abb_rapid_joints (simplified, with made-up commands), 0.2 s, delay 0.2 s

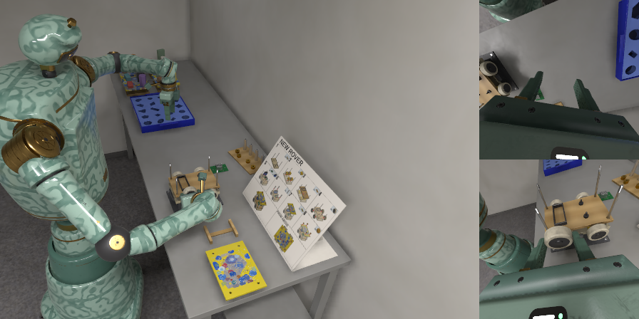R joints 45 31 -49 80 133 -89 125, 450 -71 138, -23 84 -50, 96 27 -1, 50. L joints 41 73 -34 122 122 -122 68, 372 372 226, 0 0 -100, 26 97 0, 61. Torso joints 367. Base. Camera 447 -1028 1008, 14 79 -59, 99 -13 6
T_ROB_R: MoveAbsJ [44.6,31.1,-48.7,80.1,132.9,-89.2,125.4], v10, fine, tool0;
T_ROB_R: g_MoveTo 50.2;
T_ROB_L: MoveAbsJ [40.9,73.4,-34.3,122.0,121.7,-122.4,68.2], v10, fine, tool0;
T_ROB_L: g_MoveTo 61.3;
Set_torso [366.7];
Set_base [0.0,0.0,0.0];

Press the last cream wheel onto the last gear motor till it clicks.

T_ROB_R: MoveAbsJ [41.4,26.3,-48.8,68.9,130.1,-88.4,114.8], v300, fine, tool0;
T_ROB_R: g_MoveTo 38.2;
Set_base [0.0,-0.1,0.0];
